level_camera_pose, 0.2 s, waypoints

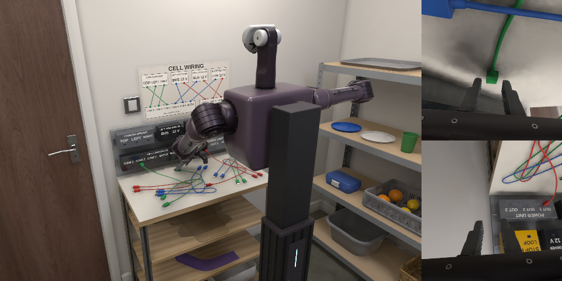R 296 580 1622, -50 64 58, -76 -1 -65, 26. L -198 766 1555, -65 74 17, -26 0 -97, 31. Base. Camera 792, -1 36 93, 100 2 0
R574645656450564558424499435026 L450691639435574517474500403031 B500500500

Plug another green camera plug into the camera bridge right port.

L450694639435574517474500403031
